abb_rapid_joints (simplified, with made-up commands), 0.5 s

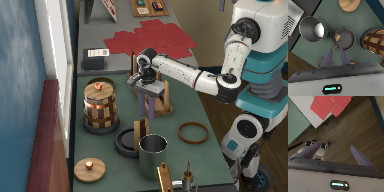R joints -17 130 24 114 -54 77 -145, 381 -318 321, 0 0 -100, 0 -100 0, 128. L joints 109 116 -101 107 84 -98 86, 231 594 185, 0 0 -100, 100 9 0, 30. Torso joints 380. Base. Camera -516 1555 1130, 51 -64 -57, -78 -62 0
T_ROB_R: MoveAbsJ [-17.3,130.4,24.2,114.1,-53.7,76.8,-145.4], v10, fine, tool0;
T_ROB_R: g_MoveTo 128.0;
T_ROB_L: MoveAbsJ [108.6,116.0,-100.7,106.9,84.0,-97.9,86.2], v10, fine, tool0;
T_ROB_L: g_MoveTo 30.0;
Set_torso [379.9];
Set_base [0.0,0.0,0.0];

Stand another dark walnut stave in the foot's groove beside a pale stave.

T_ROB_R: MoveAbsJ [-17.4,130.4,24.1,114.1,-53.8,76.7,-145.4], v10, fine, tool0;
T_ROB_L: MoveAbsJ [108.0,106.5,-100.2,118.2,88.6,-98.5,69.7], v300, fine, tool0;
Set_base [-0.1,0.0,0.0];
